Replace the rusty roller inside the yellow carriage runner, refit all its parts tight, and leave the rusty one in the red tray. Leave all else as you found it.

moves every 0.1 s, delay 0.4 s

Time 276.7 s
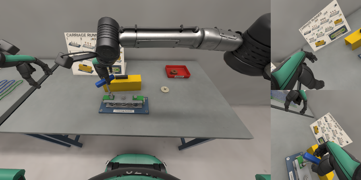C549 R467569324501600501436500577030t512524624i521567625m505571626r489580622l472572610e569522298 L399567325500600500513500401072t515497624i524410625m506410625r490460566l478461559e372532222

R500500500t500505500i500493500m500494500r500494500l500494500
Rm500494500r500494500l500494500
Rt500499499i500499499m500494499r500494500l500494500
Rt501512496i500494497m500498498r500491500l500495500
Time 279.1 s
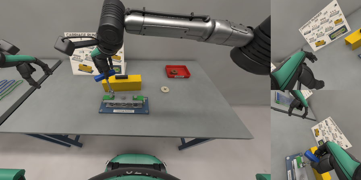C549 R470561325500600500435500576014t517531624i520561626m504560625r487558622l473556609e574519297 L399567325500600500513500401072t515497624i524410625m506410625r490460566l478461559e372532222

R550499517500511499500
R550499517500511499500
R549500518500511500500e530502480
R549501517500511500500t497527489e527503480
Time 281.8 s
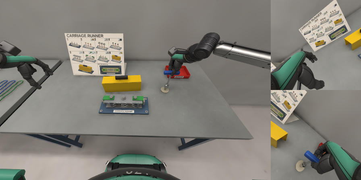C549 R552581354498600502491498600014t515531624i519561626m504560625r487558622l472557609e616531268 L399567325500600500513500401072t515497624i524410625m506410625r490460566l478461559e372532222

R499505500
R500506500
R500507500
R500508500
R500507500
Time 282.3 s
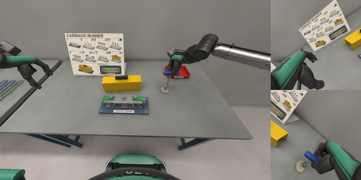C549 R551583354498600502491498600014t514531624i519561626m504560625r487559622l472557609e616532269 L399567325500600500513500401072t515497624i524410625m506410625r490460566l478461559e372532222

R500504500
hold
hold
hold
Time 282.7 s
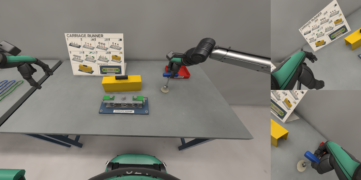C549 R551587355498600502491498600014t514531624i519561626m504560625r487559622l472557609e616533269 L399567325500600500513500401072t515497624i524410625m506410625r490460566l478461559e372532222

Li500499500
Lt500504500i499495500m500497500r500501505l501500501
Lt500509500i498489500m499492500r499499524l501502514
R500499499 Lt500513499i498487499m498487500r497473550l499490538
Lt500512499i498493500m498487500r496443550l493458547
Li499495499r499441531l492438530
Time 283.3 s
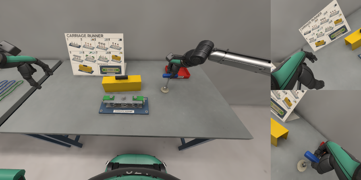C549 R551587355498600502491498600014t514531624i519561626m504560625r487559622l472557609e616533269 L399567325500600500513500401073t515497624i524409625m506409625r490460567l478461560e372532222

Lr500462509l494448508
Lr501483498l498472495
Lr500490498l501490496
Rt498514495i501491497m500498499r501497499l500499500 Ll501494497
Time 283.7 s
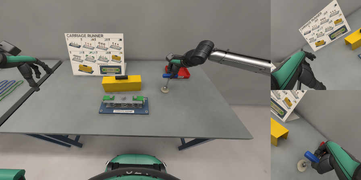C549 R551587354498600502491498600014t514531624i519561626m504560625r487559622l472557609e616533269 L399567325500600500513500401096t515512623i521396625m504395625r487414623l473427609e372532222

Rt499500500i500499500m500499500r500499500l500500501
Rt500499500i500501500m500501500r500501500l500501500
Rt500499500i499502500m500502500r500502500l500502500
Rt500499500i500503500m500503500r500503500l500503499
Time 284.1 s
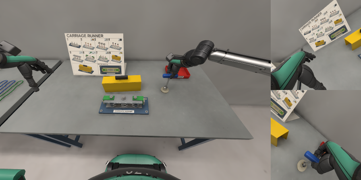C549 R551587354498600502491498600014t514531624i520561626m504560625r487559622l472557609e616533269 L399567325500600500513500401096t515512623i521395624m504394625r487395622l472398604e372532222

Rt500498500i500503500m500503500r500503500l500504500
R500500500t500494500i500507500m500507500r500510499l500511500
Rt501496500i501506500
Rr500506499l500509500
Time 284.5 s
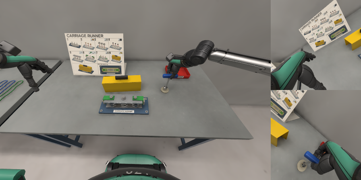C549 R551587354498600502491498600019t514528625i519562626m504562625r487560622l472558609e616533269 L399567325500600500513500401096t515512623i521395624m504394625r487394621l472396602e372532222

hold
hold
hold
hold
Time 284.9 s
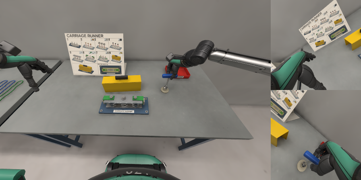C549 R551587355498600502491498600030t515524625i520569626m504568625r487569622l472569609e616533269 L399567325500600500513500401096t515512623i521395624m504394625r487394621l472396602e372532222

Rt500501500
hold
hold
hold
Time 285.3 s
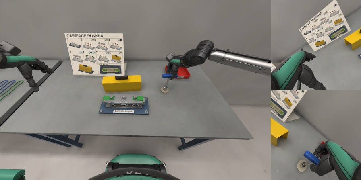C549 R551587354498600502491498600031t515524625i520570626m504569625r487570621l472571609e616533269 L399567325500600500513500401096t515512623i521395624m504394625r487394621l472396602e372532222

R500490500 L509502503t500490502i500505501m500505500r500506500l500504502
R501480499 L519504508t500484502i500511501m500511500r500512500l500508504
R508473496500503500500 L531507514500501500500t500485501i500512501m500512500r500512500l500508504
R518472492499507499500e508488488 L541509518t500489500i500508499m500512500r500512500
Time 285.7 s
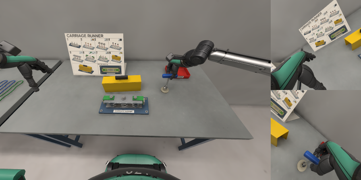C549 R551587354498600502491498600030t515524625i520570626m504569625r487570621l472571609e616533269 L399567325500600500513500401096t515512623i521395624m504394625r487394621l472396602e372532222

R530471487499513499500 L547511520500501500500t500491499i500508499m500512500r500513500l500506503
R538473483498516499500 L549511520501501500500t500489500i500510500m500512500r500512500l500509503
R534478484498514499500 L548511520501501500500t500487500i500512500m500512500r500512500l500514502
R524484488499510499500 L548511520t500488500i500512500m500512500r500512500l500514501
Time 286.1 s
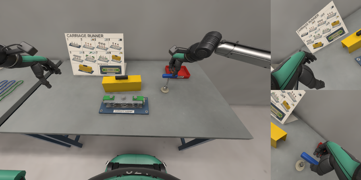C549 R555577353499600502496498600030t515525625i520570626m504569625r487570621l472571609e618530266 L411570331500600500512500401074t515496625i521408626m504407625r487407621l472404606e372531232

R512492494499505500500 L547511521500501500500i500511500m500505500r500505500l500511500
R504498499499502500500 L547511521t500498500i500505500m500505500r500505500l500504500e519499546
L547511521501501500500t500502500i500501500m500501500l500504500e523498545
L548510521t501494499i500503499m500504499l500502500
